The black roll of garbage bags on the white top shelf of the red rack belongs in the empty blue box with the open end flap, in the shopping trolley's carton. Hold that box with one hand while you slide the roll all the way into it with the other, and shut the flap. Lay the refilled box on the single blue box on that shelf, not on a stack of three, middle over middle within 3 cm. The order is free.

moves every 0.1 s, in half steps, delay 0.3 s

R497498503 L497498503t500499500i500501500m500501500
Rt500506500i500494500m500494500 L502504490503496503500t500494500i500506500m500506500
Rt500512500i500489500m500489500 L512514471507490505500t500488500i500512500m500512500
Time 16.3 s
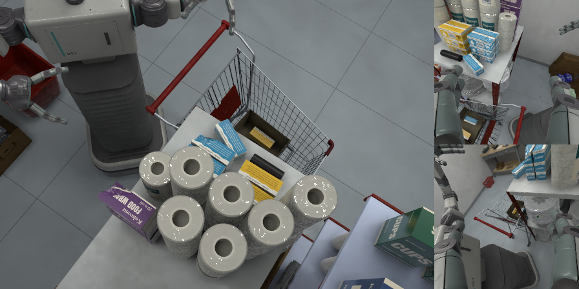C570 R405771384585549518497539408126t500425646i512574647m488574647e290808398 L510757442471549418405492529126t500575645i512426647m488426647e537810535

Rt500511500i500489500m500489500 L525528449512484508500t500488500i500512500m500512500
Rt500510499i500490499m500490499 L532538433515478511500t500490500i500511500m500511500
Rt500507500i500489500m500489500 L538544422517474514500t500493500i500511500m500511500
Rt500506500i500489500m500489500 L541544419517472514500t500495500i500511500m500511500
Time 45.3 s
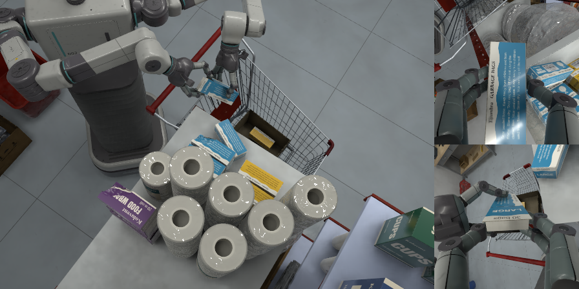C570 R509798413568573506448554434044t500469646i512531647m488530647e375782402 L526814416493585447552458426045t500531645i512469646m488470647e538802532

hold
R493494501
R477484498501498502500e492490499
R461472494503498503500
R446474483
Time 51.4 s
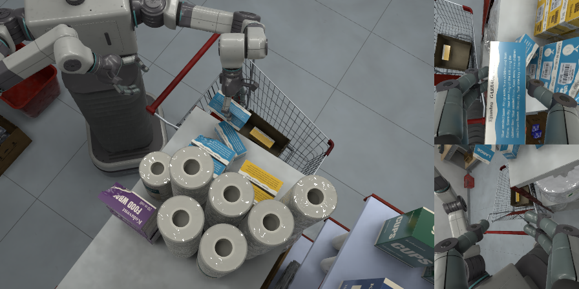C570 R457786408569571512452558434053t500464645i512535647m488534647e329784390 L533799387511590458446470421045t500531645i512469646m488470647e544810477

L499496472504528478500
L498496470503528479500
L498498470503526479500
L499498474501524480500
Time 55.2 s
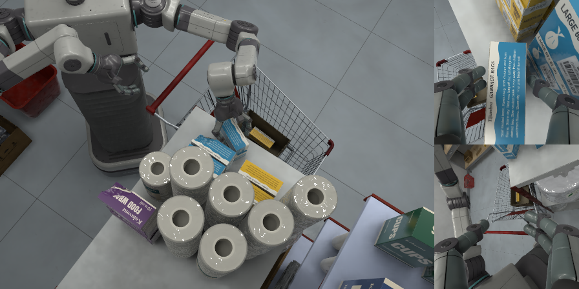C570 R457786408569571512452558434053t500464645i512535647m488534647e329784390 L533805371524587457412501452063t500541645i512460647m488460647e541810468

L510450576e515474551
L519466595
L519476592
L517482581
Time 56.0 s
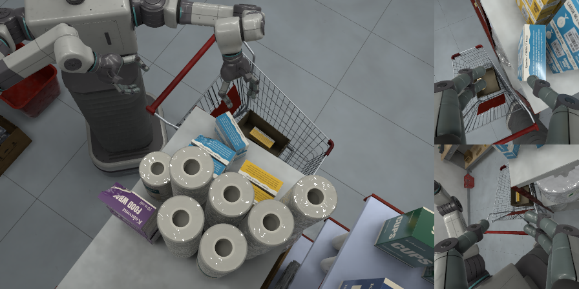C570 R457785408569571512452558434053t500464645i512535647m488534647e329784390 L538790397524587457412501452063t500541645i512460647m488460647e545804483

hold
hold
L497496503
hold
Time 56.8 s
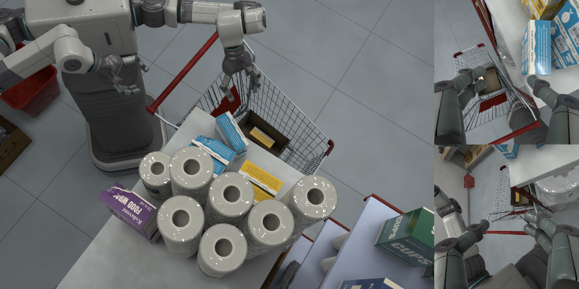C570 R457786408569571512452558434053t500464645i512535647m488534647e329784390 L538789400524587457412501452063t500541645i512460647m488460647e546805487

hold
hold
hold
hold
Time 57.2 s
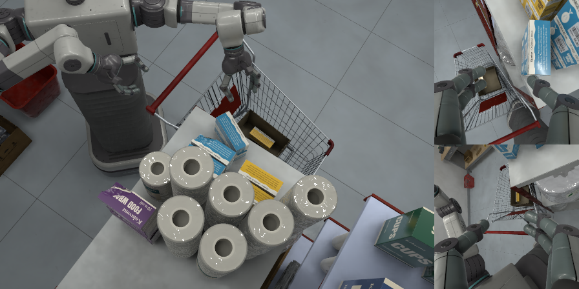C570 R457786408569571512452558434053t500464645i512535647m488534647e329784390 L538789400524587457412501452063t500541645i512460647m488460647e546805487

hold
hold
hold
hold
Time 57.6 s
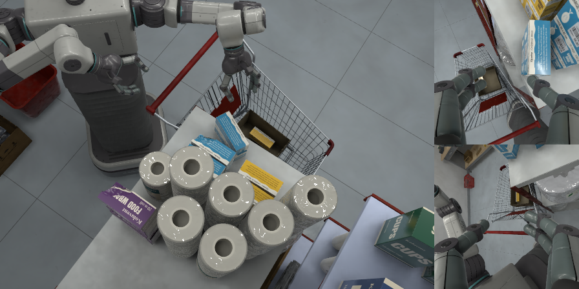C570 R457786408569571512452558434053t500464645i512535647m488534647e329784390 L538789400524587457412501452063t500541645i512460647m488460647e546805487

done
